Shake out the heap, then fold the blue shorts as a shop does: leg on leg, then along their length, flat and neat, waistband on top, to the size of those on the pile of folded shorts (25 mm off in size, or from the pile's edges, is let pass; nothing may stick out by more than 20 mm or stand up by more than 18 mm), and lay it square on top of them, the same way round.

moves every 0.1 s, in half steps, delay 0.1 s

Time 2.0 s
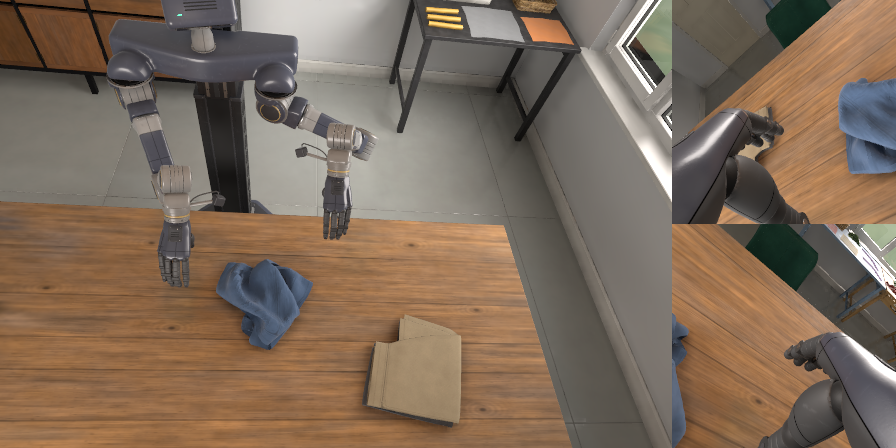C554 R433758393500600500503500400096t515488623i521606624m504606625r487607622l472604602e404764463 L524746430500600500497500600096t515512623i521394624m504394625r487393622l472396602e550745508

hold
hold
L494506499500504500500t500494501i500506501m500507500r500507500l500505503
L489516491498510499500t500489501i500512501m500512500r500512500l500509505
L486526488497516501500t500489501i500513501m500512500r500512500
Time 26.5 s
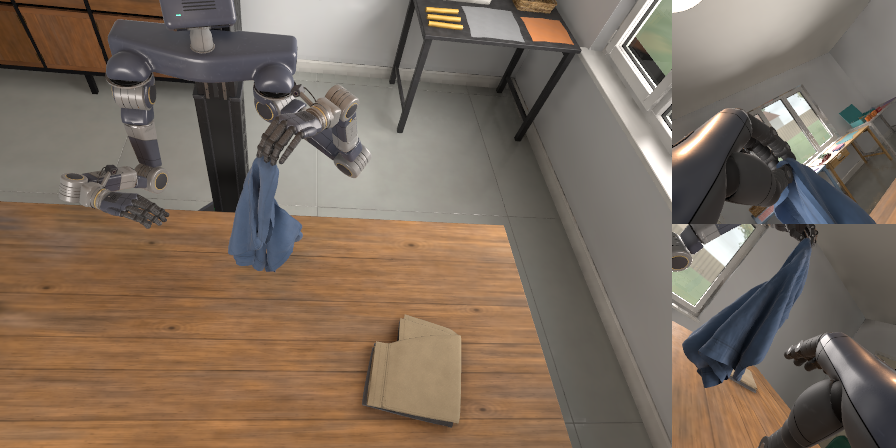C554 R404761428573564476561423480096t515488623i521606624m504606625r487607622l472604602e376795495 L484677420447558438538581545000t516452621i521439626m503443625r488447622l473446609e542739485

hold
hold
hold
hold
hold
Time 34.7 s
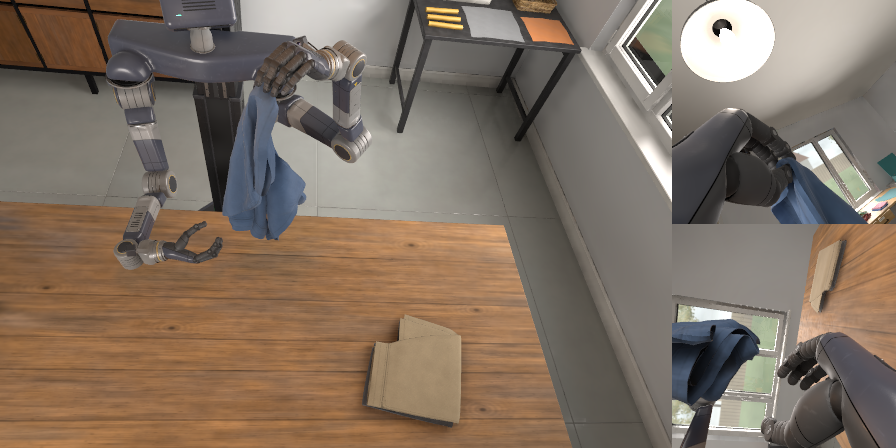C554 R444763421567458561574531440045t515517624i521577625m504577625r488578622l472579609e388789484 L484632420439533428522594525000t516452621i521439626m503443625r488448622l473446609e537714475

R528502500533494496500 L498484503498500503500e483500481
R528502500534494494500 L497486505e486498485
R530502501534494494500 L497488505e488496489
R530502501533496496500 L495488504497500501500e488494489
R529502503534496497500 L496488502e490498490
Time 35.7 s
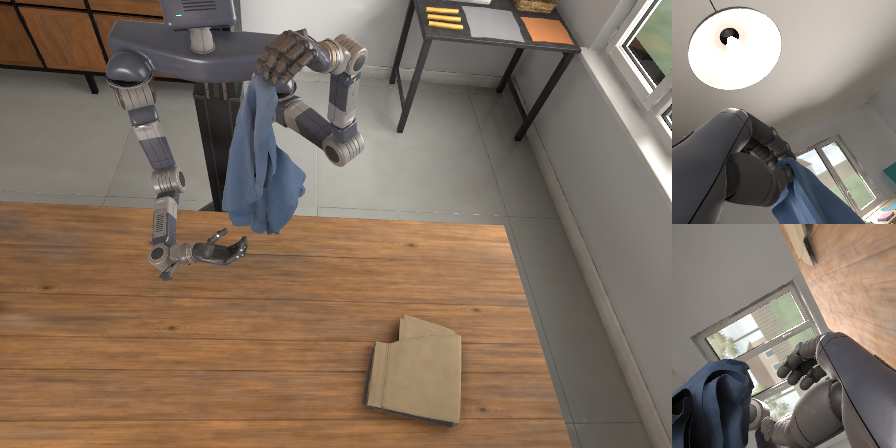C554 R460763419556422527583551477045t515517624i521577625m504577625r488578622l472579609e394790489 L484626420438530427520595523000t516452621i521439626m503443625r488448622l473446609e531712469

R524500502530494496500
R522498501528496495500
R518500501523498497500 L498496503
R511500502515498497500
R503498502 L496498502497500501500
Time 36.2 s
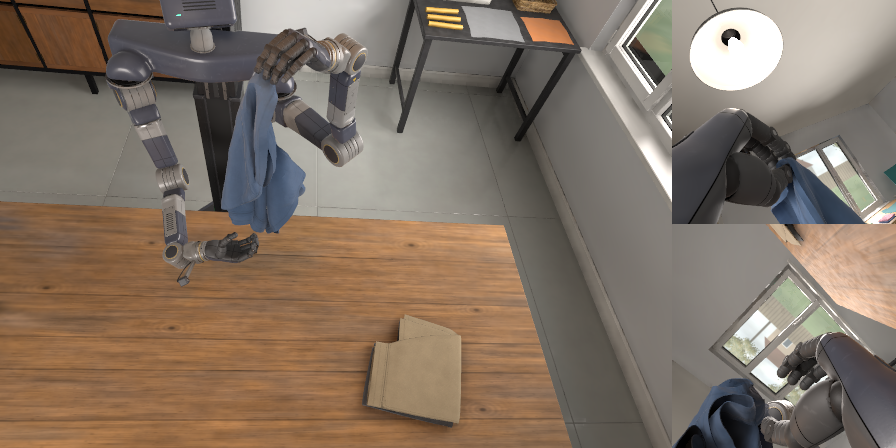C554 R467763418552415507585552495045t515517624i521577625m504577625r488578622l472579609e396790492 L484625420438529427519596523000t516452621i521439626m503443625r488448622l473446609e530711469

hold
R498498503500500500500
hold
hold
hold
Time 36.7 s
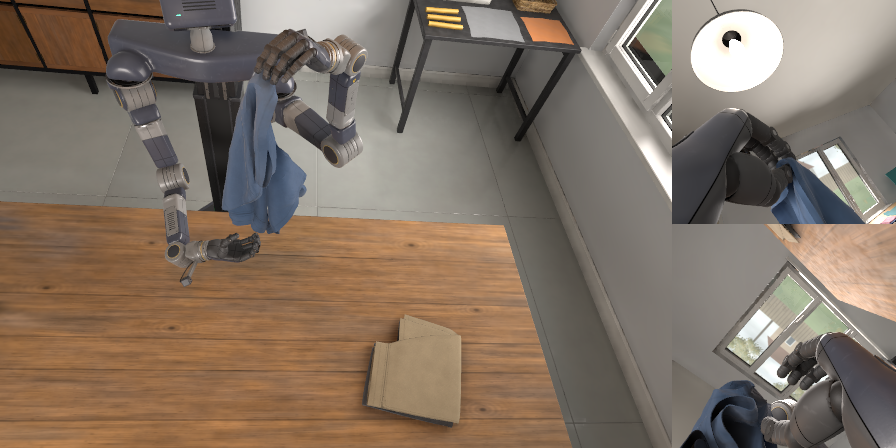C554 R468763418551414504586551497045t515517624i521577625m504577625r488578622l472579609e396790493 L484625420438528427519596521000t516452621i521439626m503443625r488448622l473446609e530712469

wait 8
R502492504
R508484502
R514474504
R518468506
R524462507
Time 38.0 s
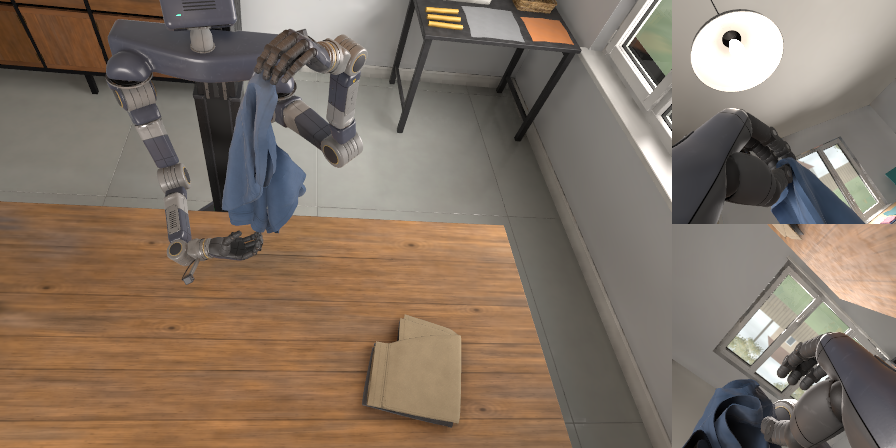C554 R470760418551414504586551497045t515517624i521577625m504577625r488578622l472579609e397790493 L484625420438528427519596521000t516452621i521439626m503443625r488448622l473446609e530712469

R527458506
R525456505
R524456507
R522460506
R520466505
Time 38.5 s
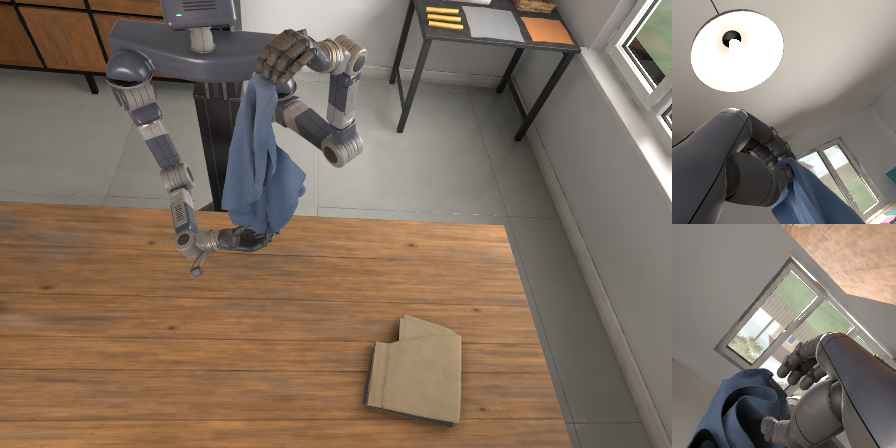C554 R478748419551414505586551497045t515517624i521577625m504577625r488578622l472579609e400789492 L484625420438528427519596521000t516452621i521439626m503443625r488448622l473446609e530712469

R516474505
R510480503
R502488504
hold
R498498503
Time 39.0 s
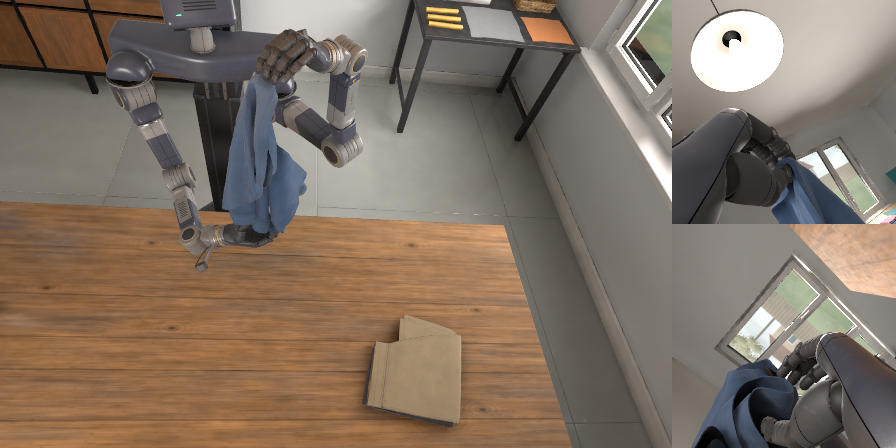C554 R481743419551414504586551497045t515517624i521577625m504577625r488578622l472579609e402787491 L484625420438528427519596521000t516452621i521439626m503443625r488448622l473446609e530712469

hold
hold
hold
hold
hold
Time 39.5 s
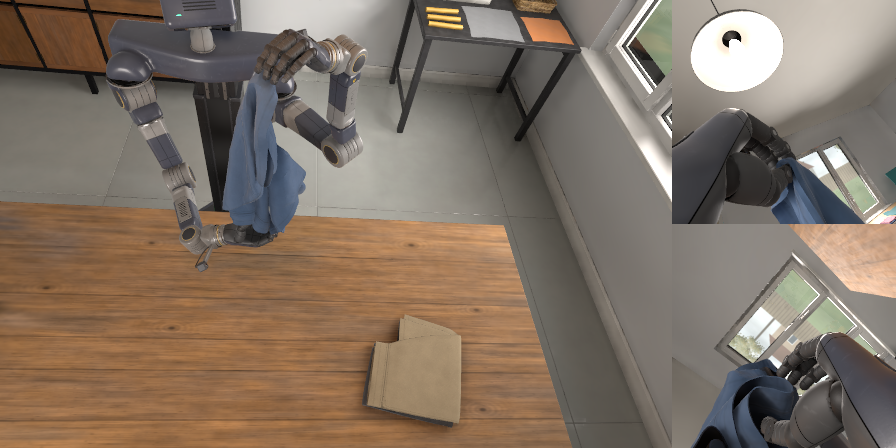C554 R481743419551414504586551497045t515517624i521577625m504577625r488578622l472579609e402787491 L484625420438528427519596521000t516452621i521439626m503443625r488448622l473446609e530712469

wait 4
R497496501t500502500i500499500m500498500r500498500l500499500
R500494500t500506500i500495500m500495500r500495500l500495500
R501494498r500495500
Ri500495500m500495500r500495500l500495500
R497496501t500504500i500495500m500495500r500495500l500495500
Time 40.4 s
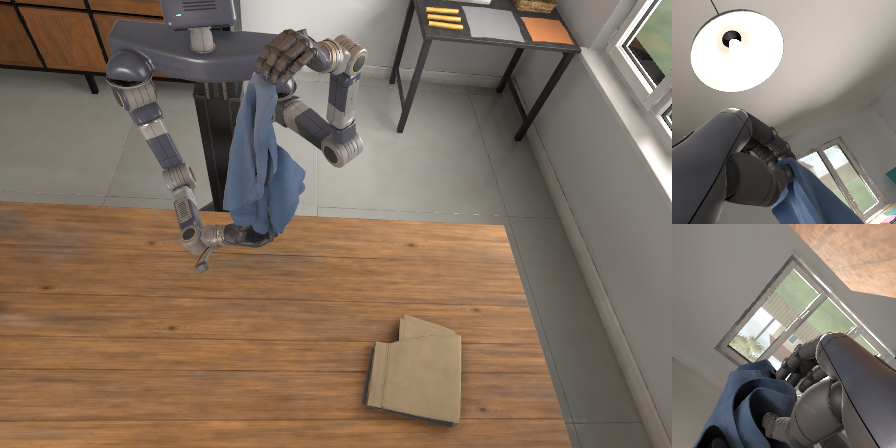C554 R482743419551414504586551497036t515522624i521572625m504572625r488573622l472575609e403787490 L484625420438528427519596521000t516452621i521439626m503443625r488448622l473446609e530712469

Rm500495500r500495500l500495500
Rt500504500i500496500m500495500r500495500l500495500
R499498502t500504500i500495500m500495500r500495500l500495500
Rt500504500m500495500r500495500l500495500
Rt500504500i500495500m500495500r500495500l500495500
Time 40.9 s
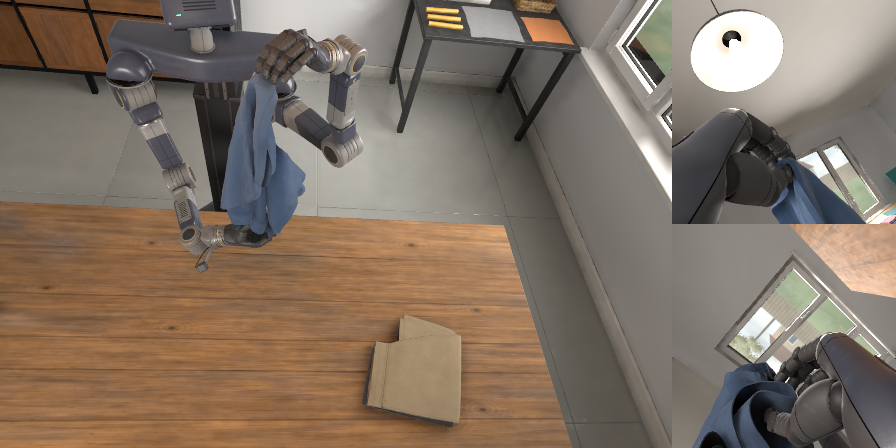C554 R482742418551414504586551497024t515527624i521566625m504565625r488566622l472567609e403787490 L484625420438528427519596521000t516452621i521439626m503443625r488448622l473446609e530712469

Rt500504500i500495500m500495500r500495500l501494500
Rt499504500i500495500m500495500r500495500l501494500
Rt499504500i500495500m500495500r500495500l500494500
Rt500505500i500495500m500495500r500494500l500495500
Rt500505500i500495500m500495500r500494500l500495500
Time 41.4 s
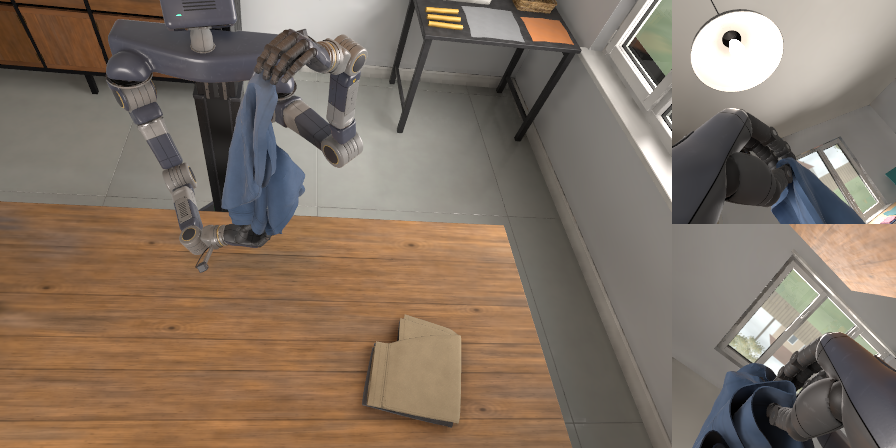C554 R482742418551414504586551497011t515532624i521559625m504557625r488558622l472559609e403786490 L484625420438528427519596521000t516452621i521439626m503443625r488448622l473446609e530712469

R496498502t500505500i500495500m500495500r500494500l500494500
Rt500505500i500494500m500494500r500494500l500494500
Rt500506500i500494500m500494500r500494500l500494500
Rt500507500i500493499m500494500
Rt500509499i500493498m500495499
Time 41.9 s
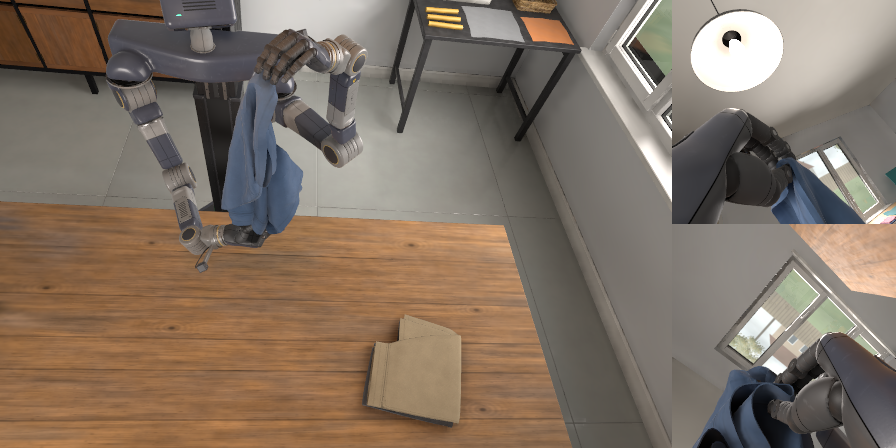C554 R482742418551414504586551497002t515535626i521553626m504551627r488549622l472550610e403787490 L484625420438528427519596521000t516452621i521439626m503443625r488448622l473446609e530712469

Rt501517495i499490497m500494497
Rt503533485i498482492m501489494
Rt506547473i496474486m502485491
Rt507549471i497472485m502484490
hold
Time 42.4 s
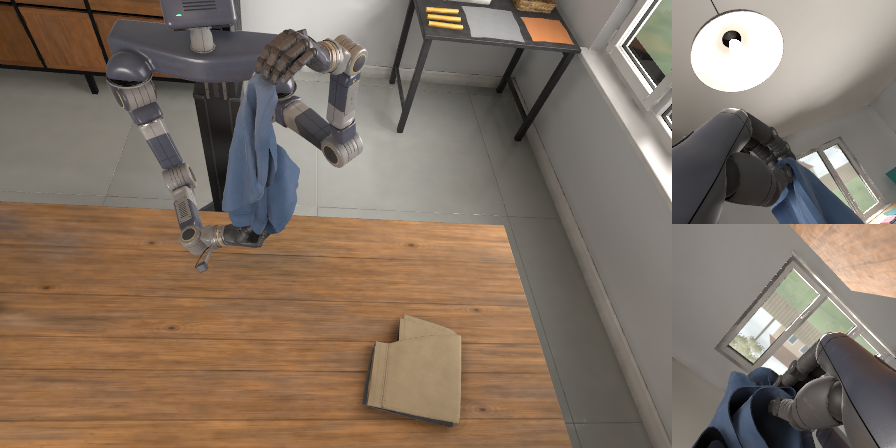C554 R482742418551414504586551497000t514537626i521551626m503551627r488547622l472549609e403787490 L484625420438528427519596521000t516452621i521439626m503443625r488448622l473446609e530712469

hold
hold
hold
hold
hold
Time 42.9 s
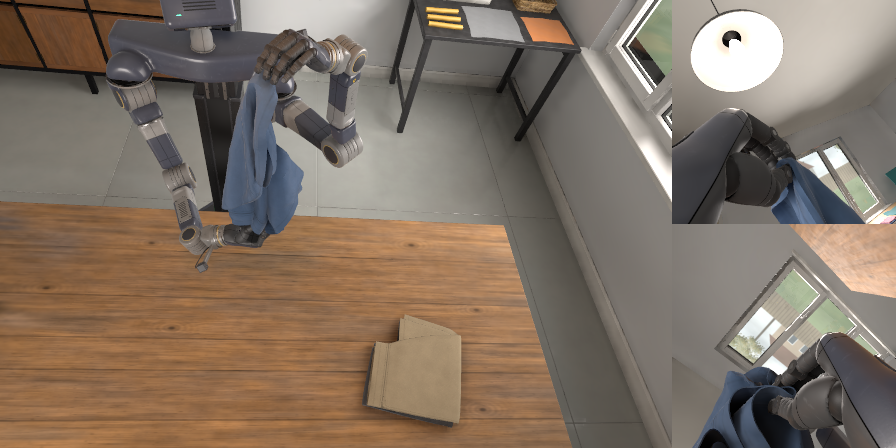C554 R482742418551414504586551497000t515537626i521552626m504551627r488547622l472549609e403787490 L484625420438528427519596521000t516452621i521439626m503443625r488448622l473446609e530712469

hold
hold
hold
hold
hold
hold
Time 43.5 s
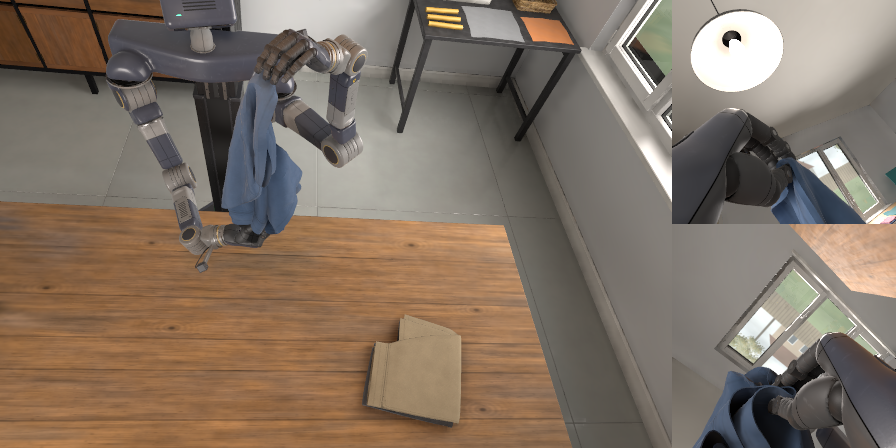C554 R482742418551414504586551497000t515537626i521552626m504551627r488547622l472549609e403787490 L484625420438528427519596521000t516452621i521439626m503443625r488448622l473446609e530712469

hold
hold
hold
hold
R492496502495502501500 L498500503
R486494501489504503500 L500506504501500498500
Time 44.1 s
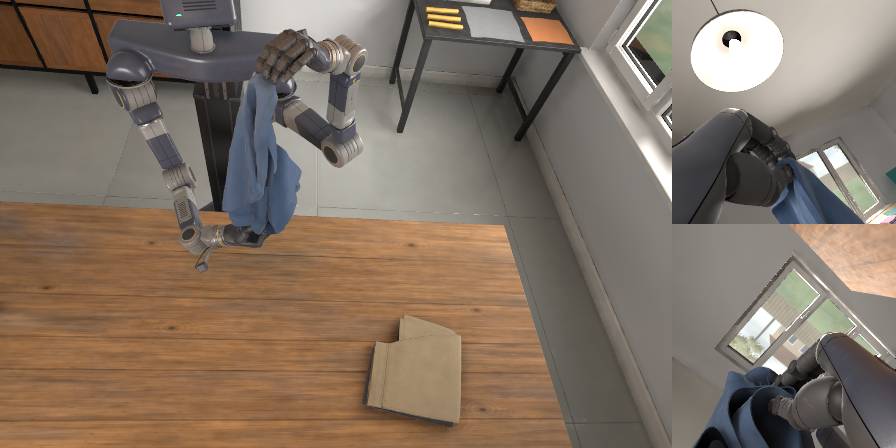C554 R482742418551414504586551497000t515537626i521552626m504551627r488547622l472549609e403787490 L484625420438528427519596521000t516452621i521439626m503443625r488448622l473446609e530712469

R479492500481506505500 L504510505
R475492499475508507500 L507514504503502499500
R470488499473510507500 L507518504503502499500
R468486500470510508500 L507520504502502497500
R468486500467510509500 L509520505502502497500
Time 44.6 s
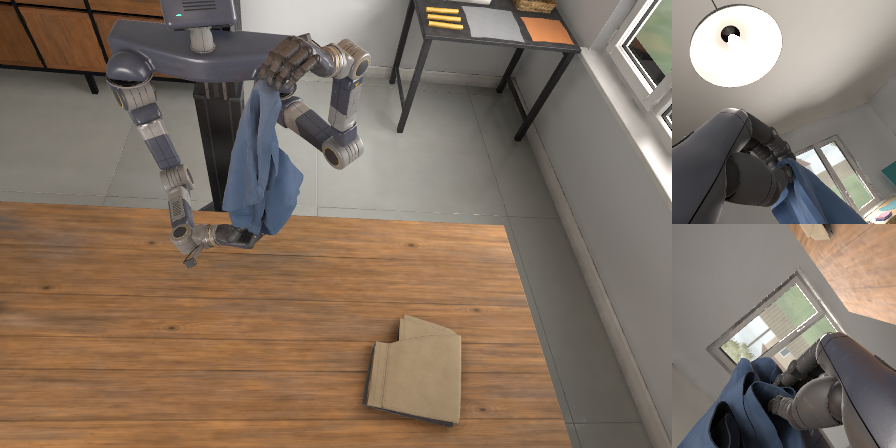C554 R477741418557419516582554482000t515537626i521552626m504551627r488547622l472549609e401787488 L486629420438530428520595523000t516452621i521439626m503443625r488448622l473446609e531715469

R469484498467510509500 L509518505504502498500
R469482498467510509500 L510520503
R468482500467512509500 L510520503503502499500
R468482500467512509500 L510520503502502497500
R468482500468510507500 L508520502502502497500
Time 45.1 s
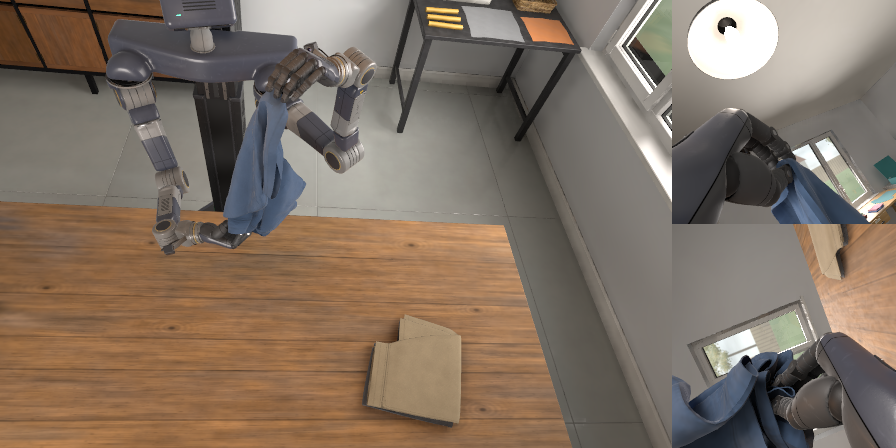C554 R469738418566433533574552457000t515537626i521552626m504551627r488547622l472549609e398786485 L489635420437533430522594525000t516452621i521439626m503443625r488448622l473446609e532719470

R468480500468510507500 L507520504504502498500
R470478499467510509500 L510520503
R470478499467510509500 L511522504501502498500
R469480501469512510500 L510522503502502497500
R469478501470512508500 L510520503504502498500
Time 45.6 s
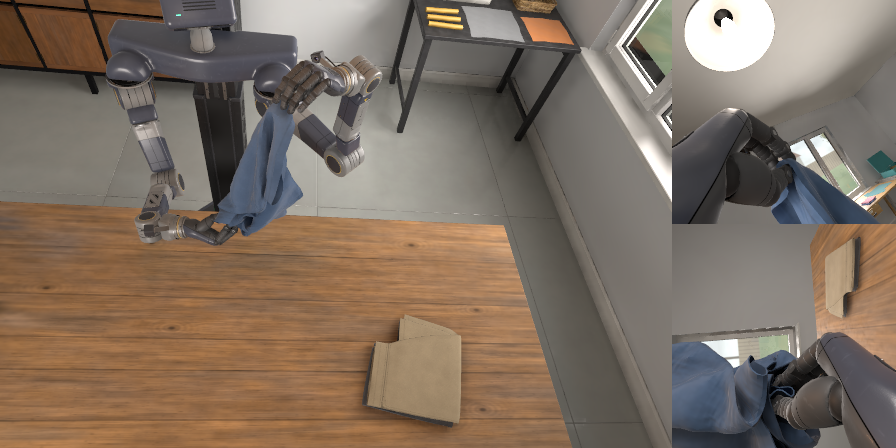C554 R461733418575451544565541436000t516537626i521552626m504551627r488547622l472549609e395785482 L493642420437536432525593527000t516452621i521439626m503443625r488448622l473446609e533724470

R471476502468510507500 L510520503504504498500
R471474502467510509500 L510520503502504497500
R469474501467510509500 L510520503502502497500
R471474502467510509500 L511522504504502498500e508510509
R471472502468512507500 L511520504504502498500
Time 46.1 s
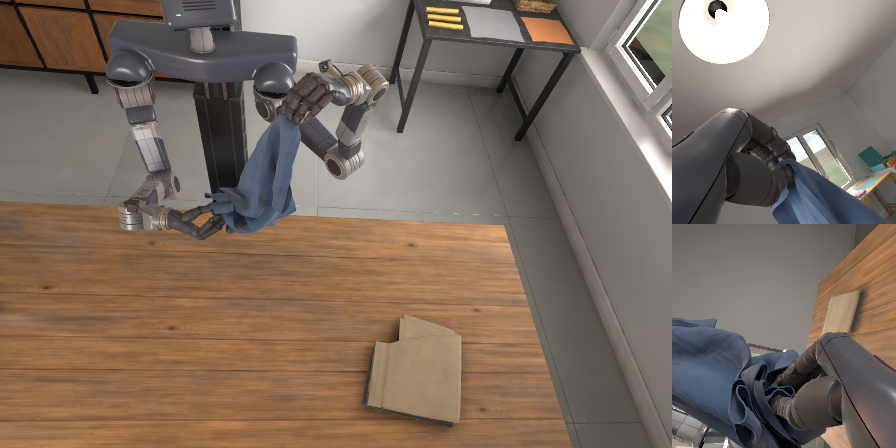C554 R454728417583472548554524419000t516537626i521552626m504551627r488547622l472549609e392784478 L496648420436540434528592529000t516452621i521439626m503443625r488448622l473446609e534727471

R470470504468512507500 L512522503504502498500
R468470503467510509500 L512522503502504497500
R471470502469510510500 L511520502503504495500
R471470502470512508500 L510520503
R473470503468512507500 L511520504504502498500
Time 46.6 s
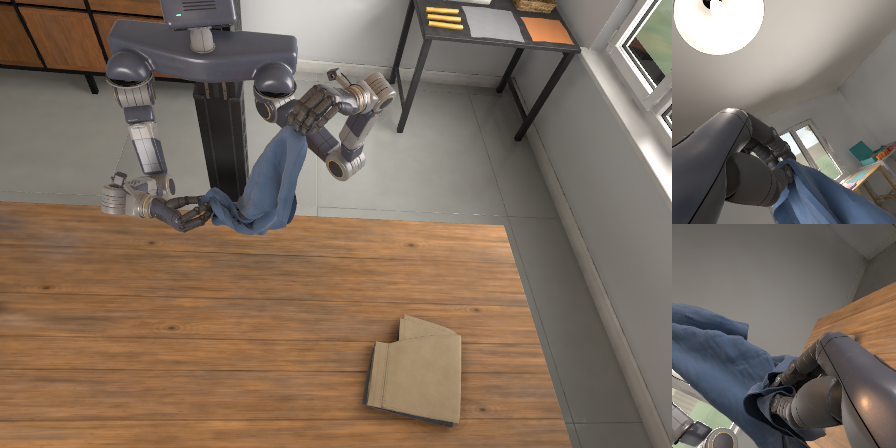C554 R447721417590494544544502410000t516538626i521553626m504551627r488547622l472549609e390781474 L500655420436544437532590531000t516452621i521439626m503443625r488448622l473446609e535731473

R475468504467510509500t505547472 L511522504504502498500
R475468504467510509500 L510520503502504497500
R475468504467510509500 L510520503502504497500
R475470504467510509500 L510520503504502498500
R476470505468512507500 L510520503505502496500
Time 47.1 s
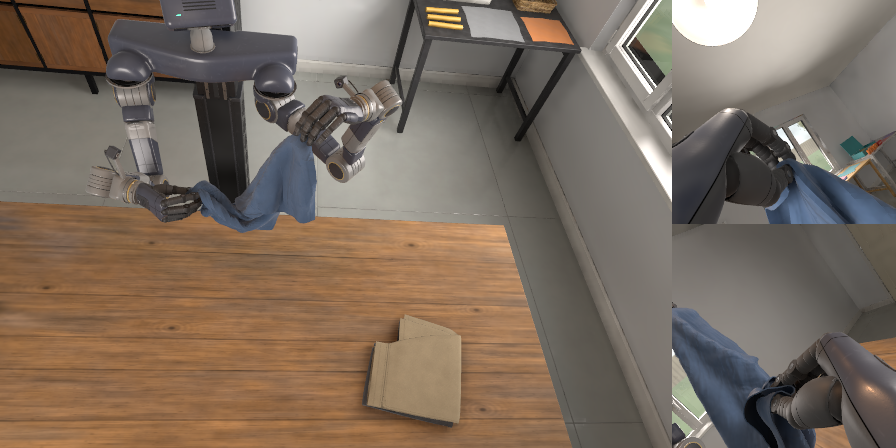C554 R440714417593514533535477409000t517538626i521553626m504551627r488547622l472549609e387778469 L504662420435547440535588532000t516452621i521439626m503443625r488448622l473446609e536734474

R478470506468512507500 L509520505
R481472505469510510500 L509520505502502497500
R481472505469510510500 L510520503502504497500
R481472505468510507500 L508518502
R481472505468510507500 L507518504501502498500
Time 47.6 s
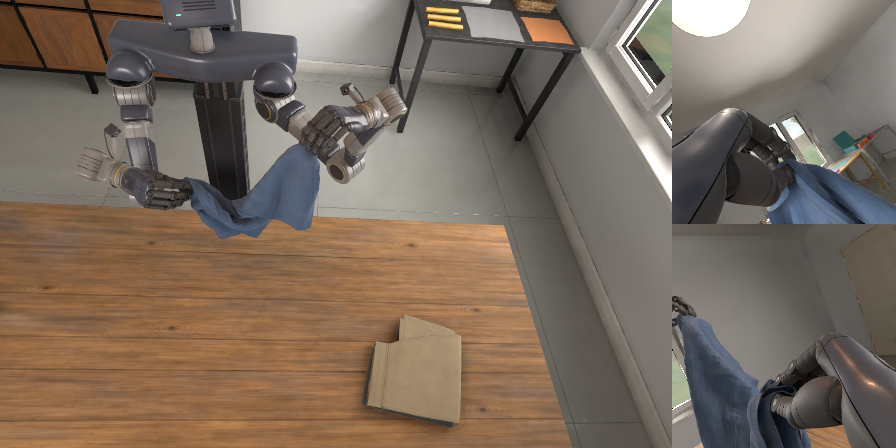C554 R435707417594530516529454416000t517538626i521553626m504551627r488547622l472549609e385775465 L507668421435551443538586534000t516452621i521439626m503443625r488448622l473446609e536737475

R481472505467512509500 L507520504502504497500
R483472506467512509500 L507520504
R483474506468510507500 L507518504501502498500
R483474506470510508500 L507518504502502497500
R483474506469512510500 L508518502504502498500e505506507
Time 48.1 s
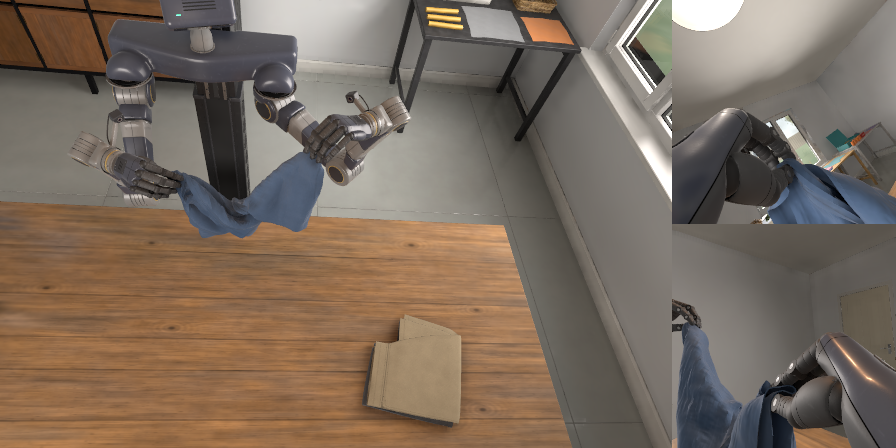C554 R431701417592539496526432431000t517538625i521553626m504550627r488547622l472549609e383772462 L510674421435553445540585534000t516452621i521439626m503443625r488448622l473446609e536740476

R484474507467512509500 L507518504503504499500e504510509
R484474507467510509500 L507518504501504498500
R485474505467510509500 L507518504502502497500
R485474505468510507500 L507518504502502497500
R487474506468510507500 L507518504
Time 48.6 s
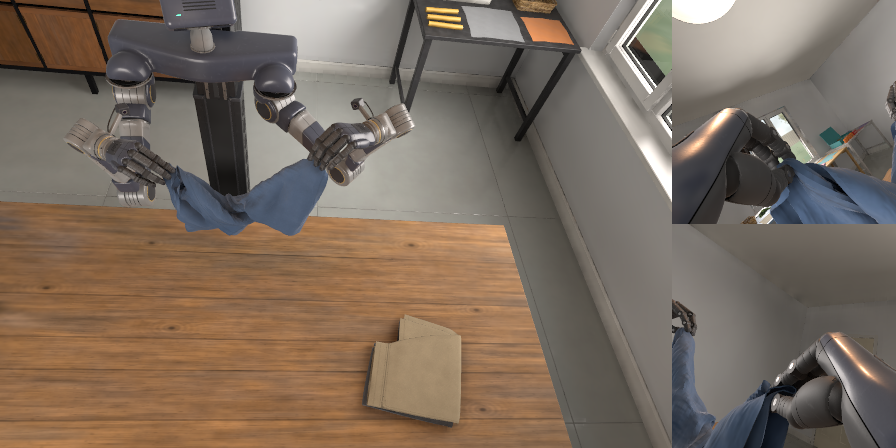C554 R427694417586543474527417452000t517538625i521553626m504550627r488547622l472549609e380769460 L512680421435555448543583535000t516452621i521439626m503443625r488448622l473446609e537742478

R489476507467510509500m501485491 L506518506501502498500
R490478506470510508500 L504516505501504498500
R490480506475510507500 L502512504501504498500
R493484505481508505500 L501510503501502498500
R494488503486504504500 L501506503
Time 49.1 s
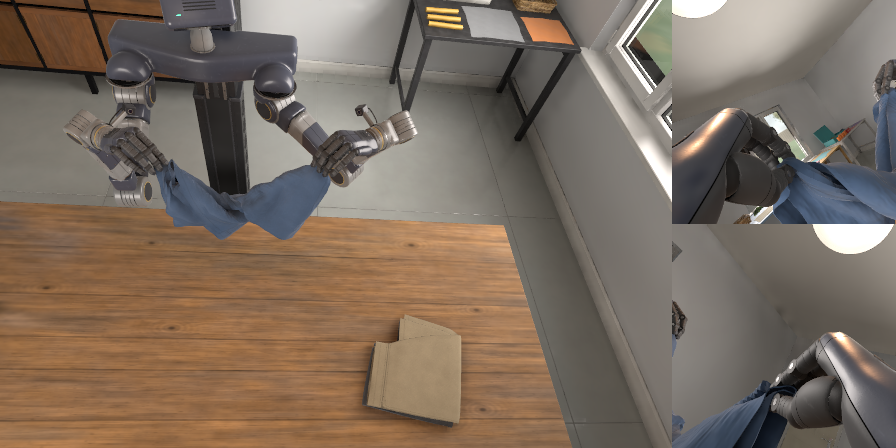C554 R425688417580539454530408474000t517539625i521553626m504549626r488547622l472549609e379768458 L514685422434557451545582534000t516452621i521439626m503443625r488448622l473446609e537745479

R495494504492502502500 L501502503501500498500
hold
hold
hold
hold
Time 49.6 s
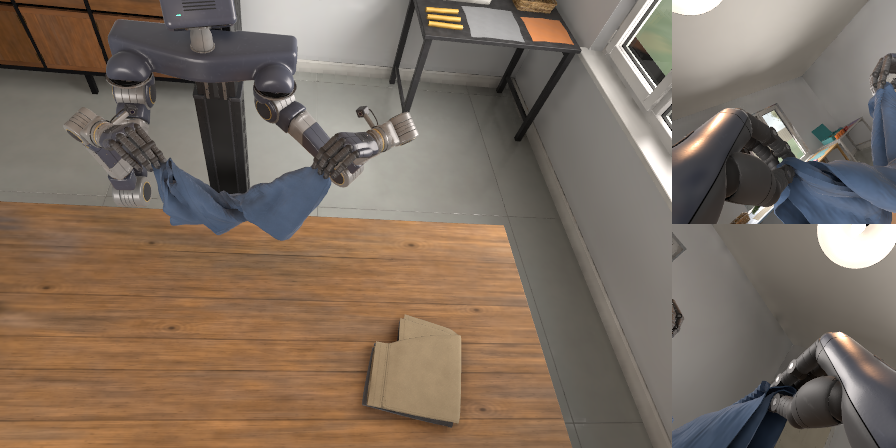C554 R424687417578538449532407479000t517539625i521553626m504549626r488547622l472549609e378767458 L515686422435558451546582535000t516452621i521439626m503443625r488448622l473446609e537745479

hold
hold
hold
hold
hold
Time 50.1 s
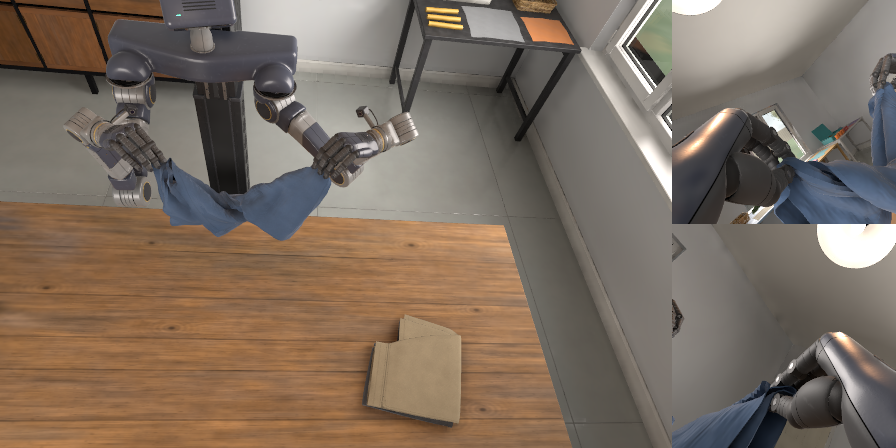C554 R424687417578538450532407479000t517539625i521553626m504549626r488547622l472549609e378767458 L515686422435558451546582535000t516452621i521439626m503443625r488448622l473446609e537745479

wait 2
L496500502t504470481i498527488m502511495r500499500l500499500
Lt502484491i499516494m502502498r499492501l498492502
Lt499514503i499494499m501485501r499481501l498483502
L498496503t498536504i499479499m501478501r500471500l499473501
Lt498541503i499476499m500479500r501478499
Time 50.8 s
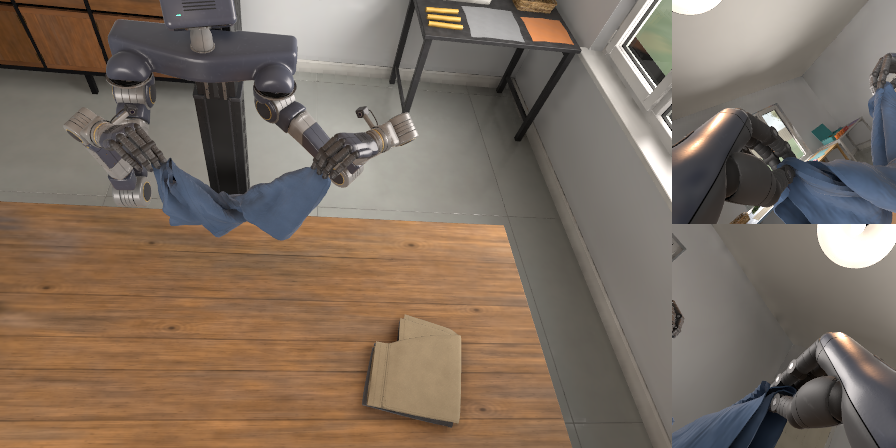C554 R424687417578538450532407479000t517539625i521553626m504549626r488547622l472549609e378767458 L515686422435558451546582535000t517452621i522438626m504440625r487441623l471439611e537745479

Lt499533501m500483500r501487499l501486499
Lt500513500i500493500m500492500r500493499l502492498
R496496502 Lt500502500
R496496502 Lm500499500l501497499
hold
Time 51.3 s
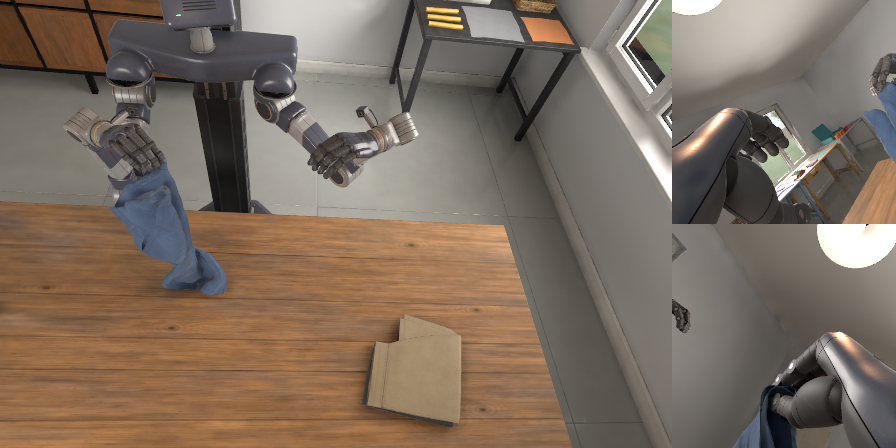C554 R424687417578538449532407479000t517539625i521553626m504548626r488547622l472549609e378767458 L515686422435558451546582535062t515493624i521415625m504416626r487416622l473414610e537745479

hold
hold
hold
hold
R498496503
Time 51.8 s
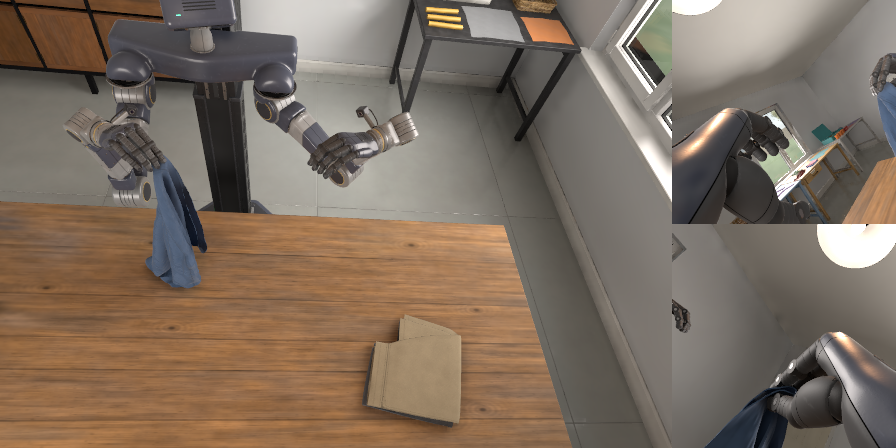C554 R424687417578538450532407479000t517539625i521553626m504548626r488547622l472549609e378767458 L515686422435558451546582535060t515491624i521415626m504416625r487415621l473413609e537745479

R499486502 L501500505
R501474503 L508500509
R503464502 L514500515
R504454500 L518504517501498503500
R505452499 L520510521507494511500
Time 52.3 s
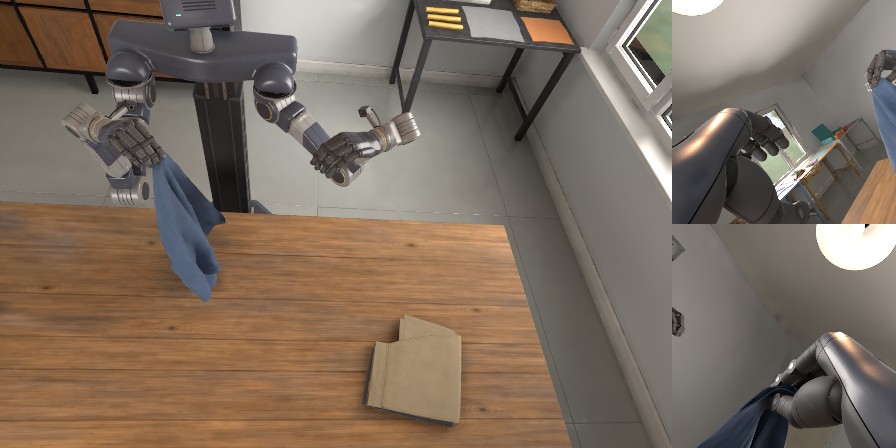C554 R425682417578538450532407479000t517539625i521553626m504548626r488547622l472549609e378763455 L517687423435558451546582535060t515491624i521415626m504416625r487415621l473413609e537745480

R507454500 L519514523512490519500
R508458502 L518520524514488520500
R508460502 L518526524516488521500
R508462502 L517532523515490522500
R510466503 L517536523515490522500
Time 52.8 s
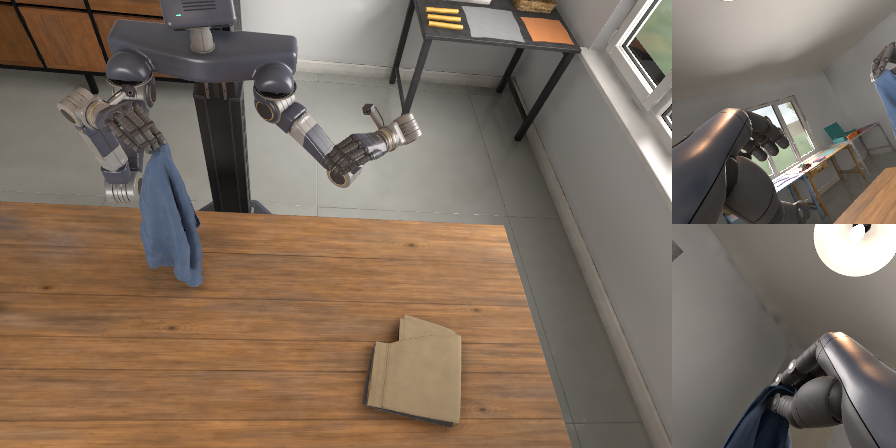C554 R428670416578538450532408479000t517539625i521553626m504548626r488547622l472549609e380751449 L523692428430553451529583547060t515491624i521415626m504415625r487415621l473413609e538753486

R510468503 L515538522516488521500
R510466503 L512540523514488520500
R510466503 L510542522514490520500e486548533
R512468503 L509542521516490521500
R515470502499502497500 L505542519514490520500
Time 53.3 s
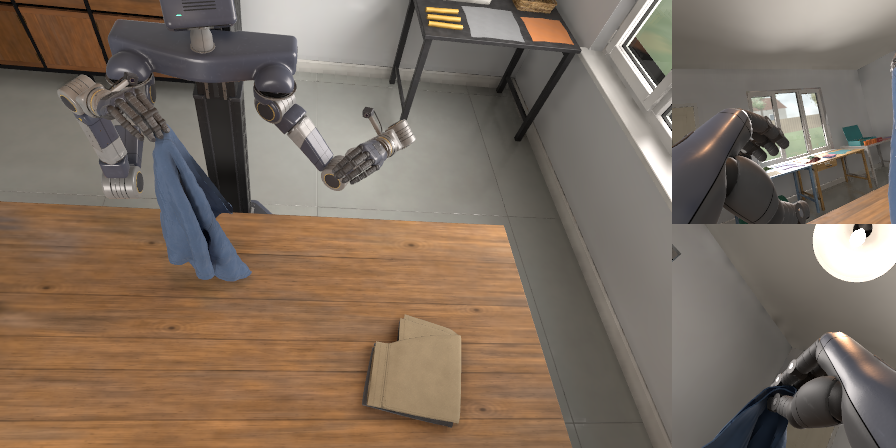C554 R431661416578538450532407479000t517539625i521553626m504548626r488547622l472549609e381743447 L527703434426545450507579561060t515491624i521415626m504415625r487415621l473413609e534767494

R515470502498502496500 L502544520512492519500
R515470502498504496500 L500546521512494519500
R517468503 L497546521513496517500
R520470502499504497500 L491550523512496516500
R521470503498504496500 L489552524512496516500
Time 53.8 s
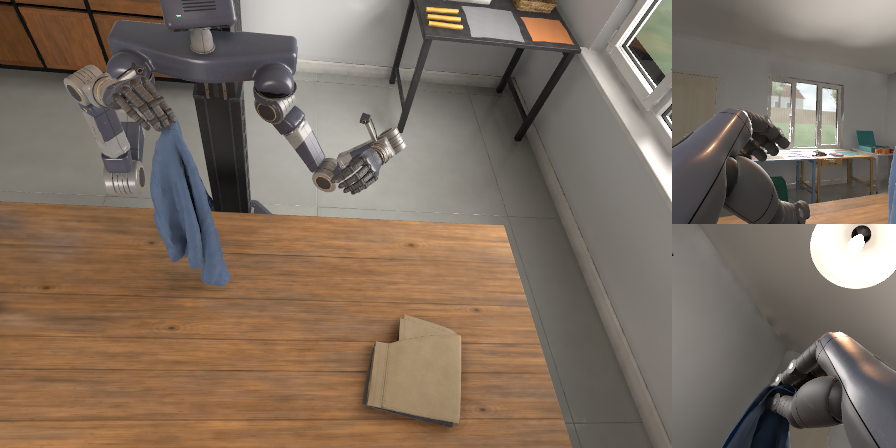C554 R436653415577536448530407479000t517539625i521553626m504548626r488547622l472549609e385736446 L528715439422537450488570570060t515491624i521415626m504415625r487415621l473413609e526778501

R521472503 L487554523513494517500
R524472502497504498500 L484556523513494517500
R524472502498504496500 L482558524511496518500
R526474503498504496500 L479560525511496518500
R529474503 L475564523513496517500
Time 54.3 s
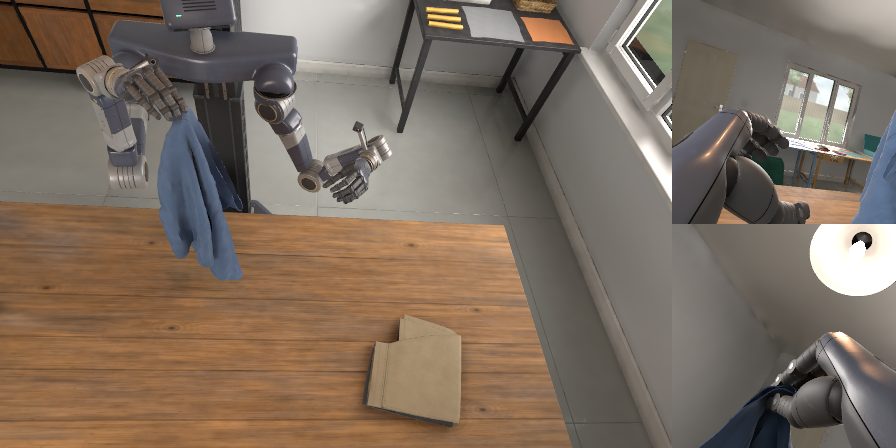C554 R444646415576534445527406480000t517539625i521553626m504548626r488547622l472549609e389730446 L525730445419529450473558577060t515491624i521415626m504415625r487415621l473413609e513790509

R529474503498502496500 L473564523513496517500
R527478502498504496500 L474560522512496516500
R524480502 L475554520509496512500
R519484504499502497500 L479544516508496509500
R511488504 L484530512505498507500
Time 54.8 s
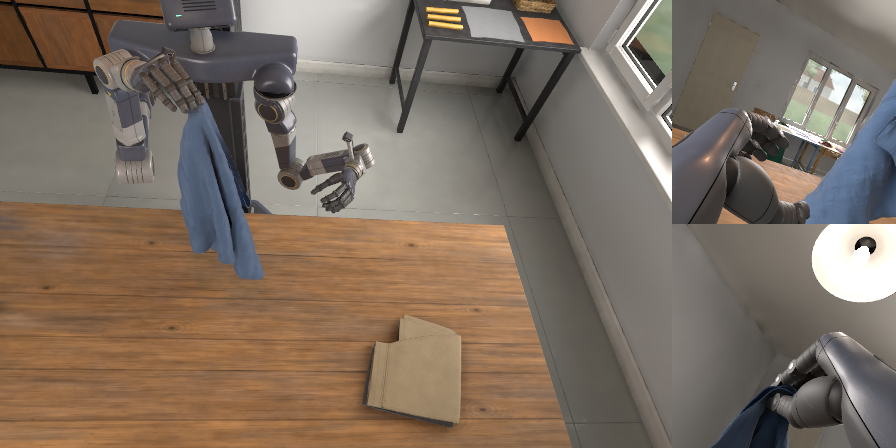C554 R452640414575532442525405481000t517539625i521553626m504548626r488547622l472549609e394725447 L518747450417522449462544581060t515491624i521415626m504415625r487415621l473413609e494797517

R505494503 L490514506502500504500
L495504504
R496498502
hold
hold
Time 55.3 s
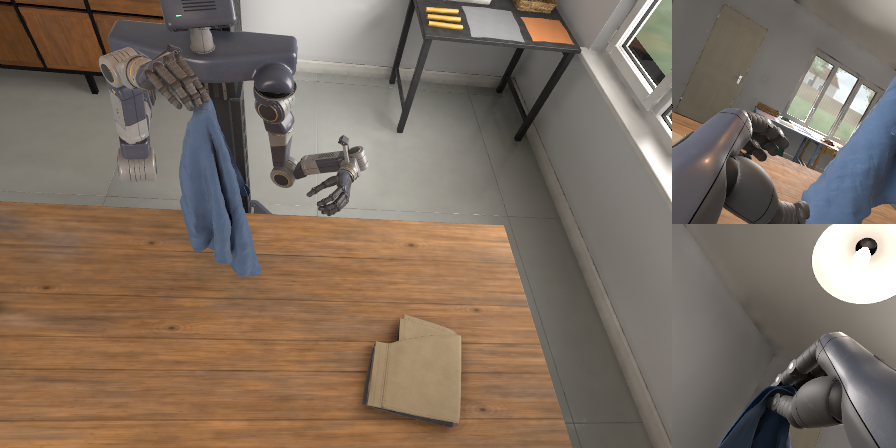C554 R454639414575531442524405481000t517539625i521553626m504548626r488547622l472549609e395724447 L516752451417520448459541582060t515491624i521415626m504415625r487415621l473413609e489798518

hold
hold
L497498501
hold
hold
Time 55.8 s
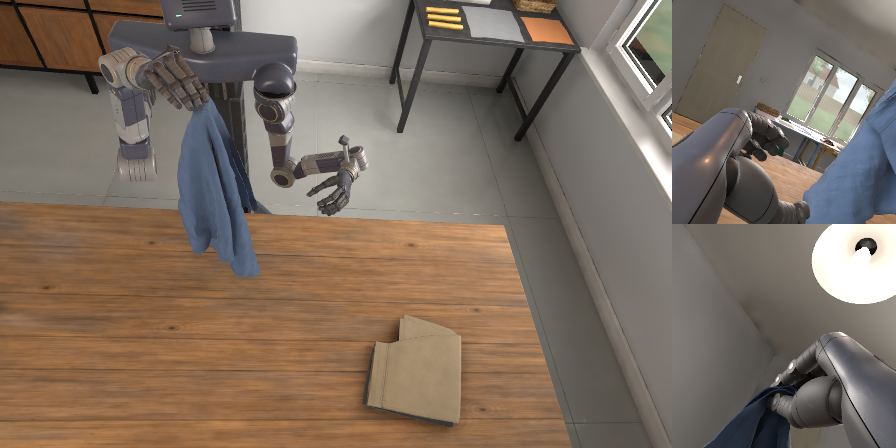C554 R454639414575531442524405481000t517539625i521553626m504548626r488547622l472549609e395724447 L516752451417520448459541582060t515491624i521415626m504415625r487415621l473413609e489798518

hold
hold
hold
hold
hold
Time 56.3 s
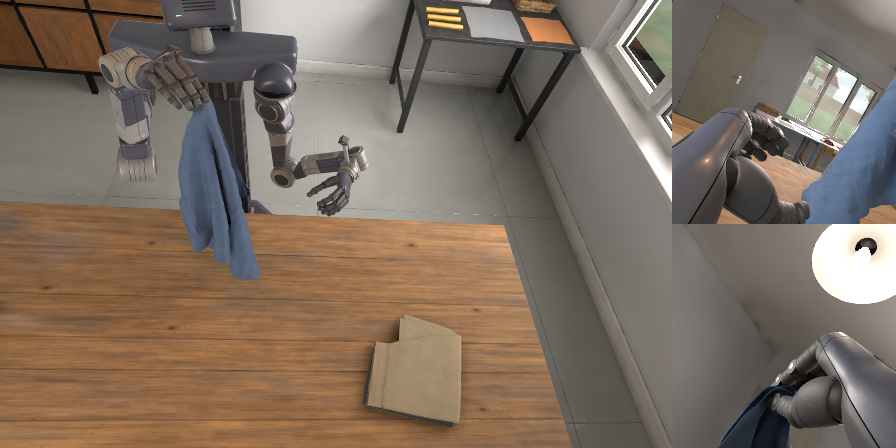C554 R454639414575531442524405481000t517539625i521553626m504548626r488547622l472549609e395724447 L516752451417521448459541582060t515491624i521415626m504415625r487415621l473413609e489798518

hold
hold
hold
hold
hold
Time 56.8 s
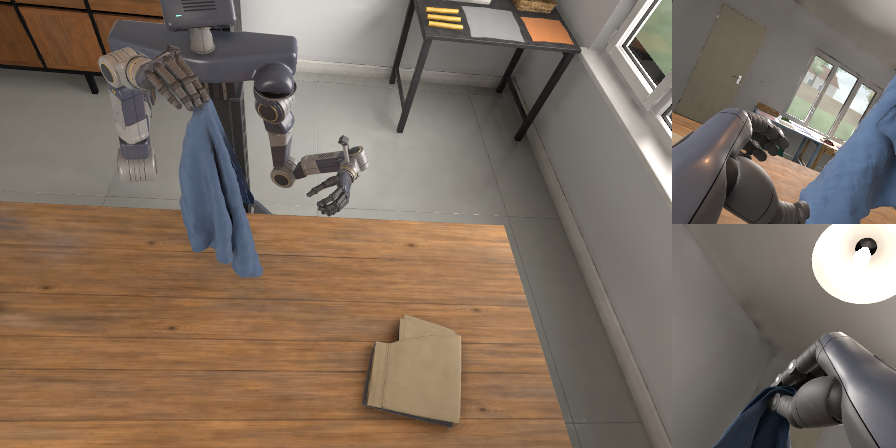C554 R454639414575531442524405481000t517539625i521553626m504548626r488547622l472549609e395724447 L516752451417520448459541582060t515491624i521415626m504415625r487415621l473413609e489798518

hold
hold
hold
hold
hold
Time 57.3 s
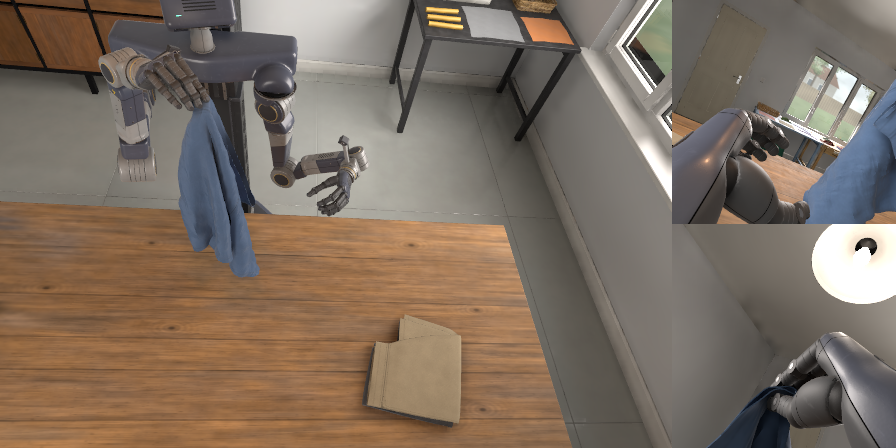C554 R454639414575531442524405481000t517539625i521553626m504548626r488547622l472549609e395724447 L516752451417520448459541582060t515491624i521415626m504415625r487415621l473413609e489798518

hold
hold
hold
hold
hold
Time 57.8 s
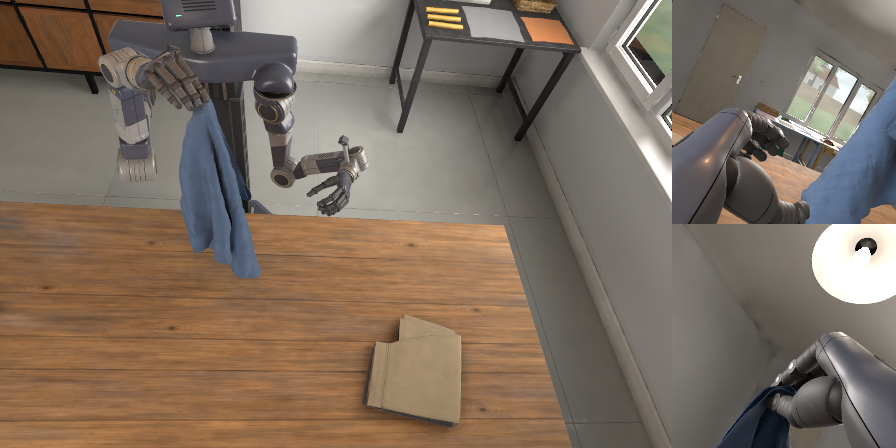C554 R454639414575531442524405481000t517539625i521553626m504548626r488547622l472549609e395724447 L516752451417520448459541582060t515491624i521415626m504415625r487415621l473413609e489798518

hold
hold
hold
hold
hold
